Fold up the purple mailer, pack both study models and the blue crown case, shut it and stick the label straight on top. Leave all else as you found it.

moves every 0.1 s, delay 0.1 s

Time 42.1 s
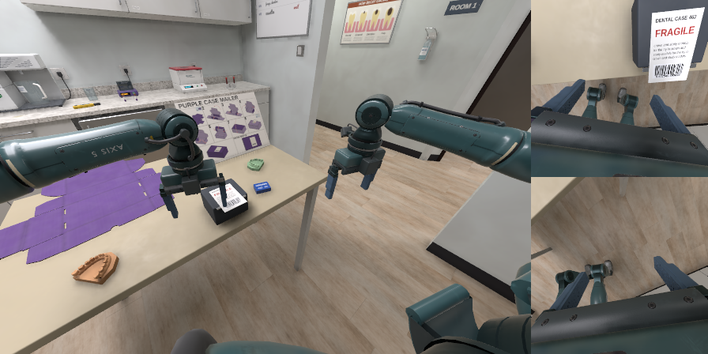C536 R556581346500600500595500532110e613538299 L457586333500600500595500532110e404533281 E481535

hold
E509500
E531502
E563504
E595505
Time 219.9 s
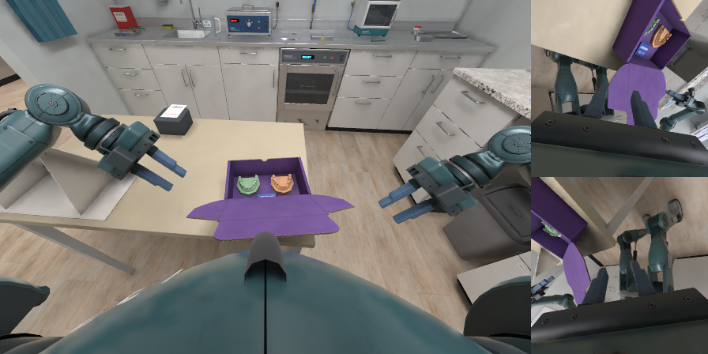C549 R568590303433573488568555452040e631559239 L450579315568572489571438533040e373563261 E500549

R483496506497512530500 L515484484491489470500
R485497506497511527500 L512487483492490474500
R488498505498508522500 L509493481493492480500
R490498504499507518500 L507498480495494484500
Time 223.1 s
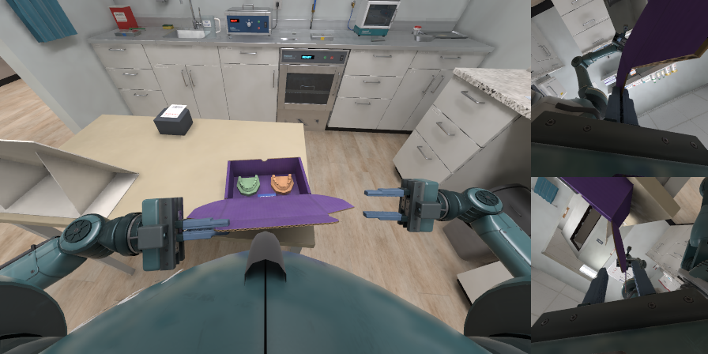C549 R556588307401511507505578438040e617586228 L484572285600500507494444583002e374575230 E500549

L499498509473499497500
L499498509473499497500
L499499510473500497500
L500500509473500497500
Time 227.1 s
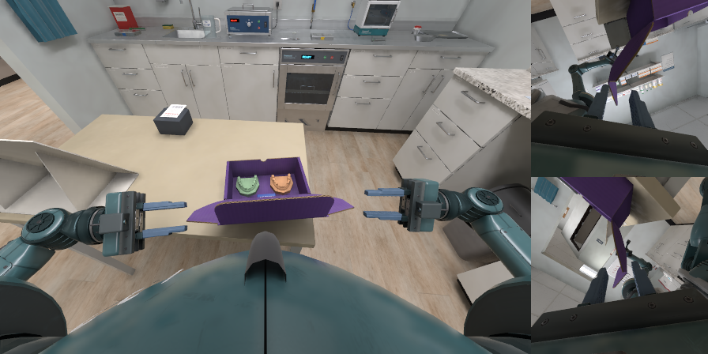C549 R556587307401511507505578438040e617586228 L459582295598508515492445583035e380580215 E500549

L482516507521498507500
L491507504510499503500
L498502501503500501500
hold
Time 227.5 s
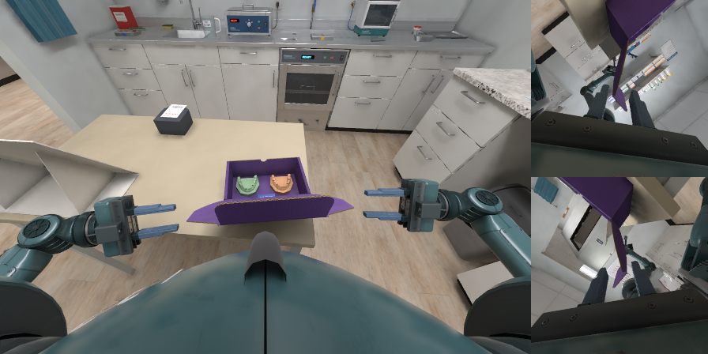C549 R556587307401511507505578438040e617586228 L451589298597511521495422563035e384584213 E500549

hold
hold
R482502501500499500495 L514502502500499500497
R465503502501499500490 L528504505501499500495
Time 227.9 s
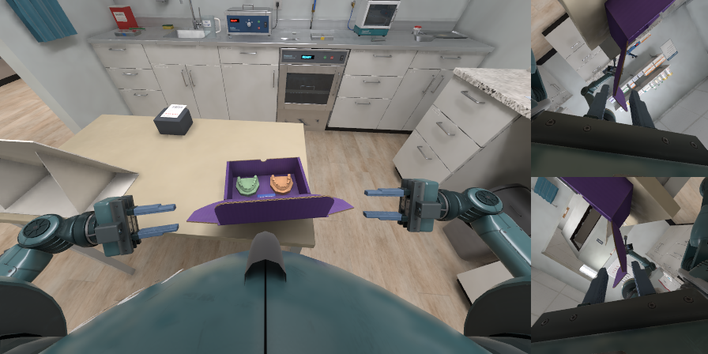C549 R555588307401511506505578438040e617586228 L452589298597511521496422562035e384584213 E500549

R460504503502499500500 L532504506501499500500
R463504503501499500470 L529503504501499500470
R477502502 L518502502
hold
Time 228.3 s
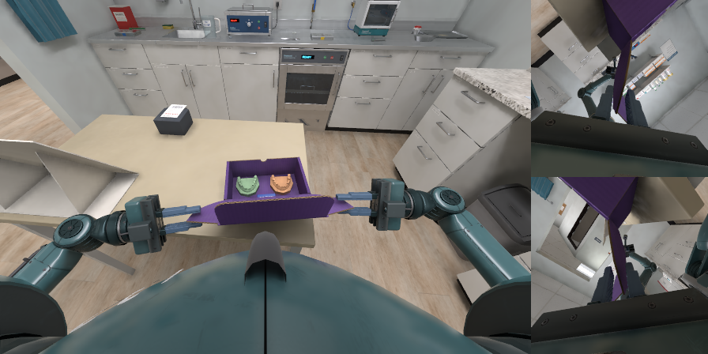C549 R539589308401511505506579439017e613591232 L465591300597510522495421561017e386588217 E500549

hold
R500500500 L500500500
R500500500500500500500
R500499501500499499500 L500501500500501502500
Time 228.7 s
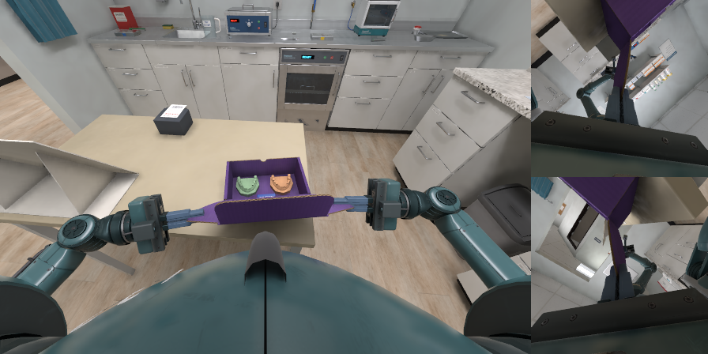C549 R539589308401511505506579439002e613591233 L465590300597510523494421561002e386589217 E500549

R498496503500494493500 L501498502499506508500
R497493505501488486500 L502495504498512515500
R496493505501486483500 L503494505498514518500
R494492504501486483500 L504494504499515518500
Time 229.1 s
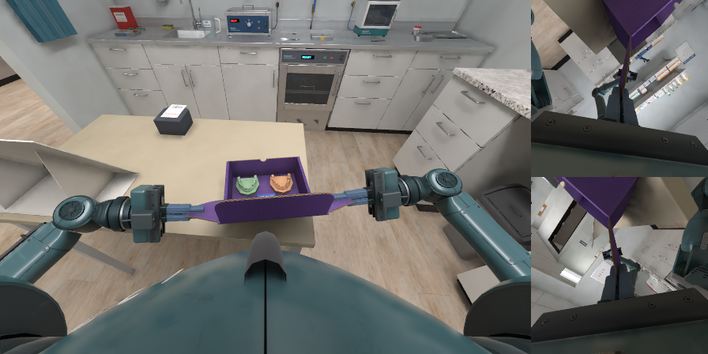C549 R539588310404526494525578442002e616588241 L465589301596525511513422562002e380584226 E500549

R493492504501486483500 L505494504499515517500
R491492504501485483500 L506494504499514518500
R490493503502485483500 L508494504499514518500
R489493502502485484500 L509494504499514517500
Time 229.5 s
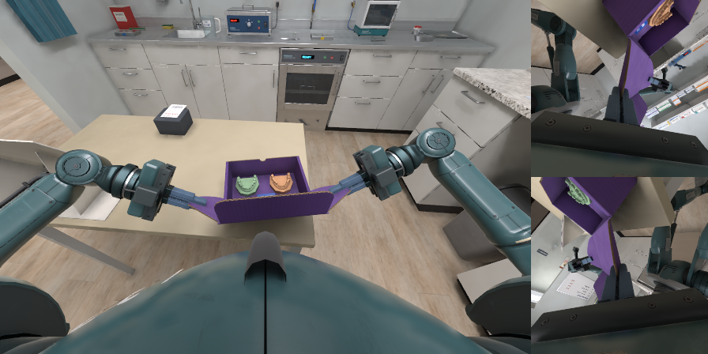C549 R538585312418552475557567453002e616581259 L466586304585551490547433557002e375576247 E500549

R488493502501486485500 L510495504499513516500
R487493502501486484500 L511495504499514516500
R487494502501486485500e481482539 L512496504499513516500
R486495501501486485500e484474536 L513496503499513516500
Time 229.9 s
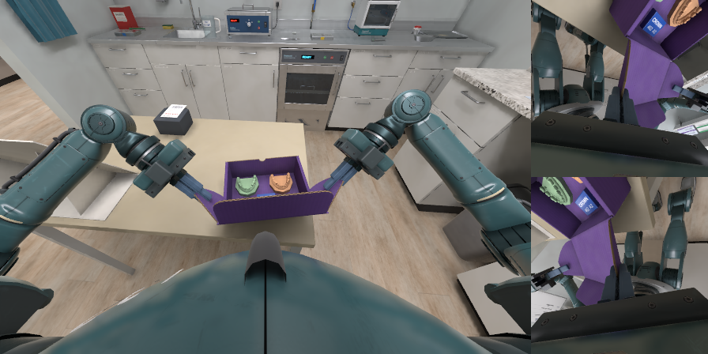C549 R535583313444573462583548470002e609576278 L468584306563572472575452545002e383575270 E500549

R485496500501487486500e484472533 L514497503499513515500e526485541
R485496500501487486500e481471531 L514498503499513515500e523476538
R484497500501488486500e479471528 L514499502499512514500e522472534
R484497499501488486500e477469527 L515499502499512515500e524470532
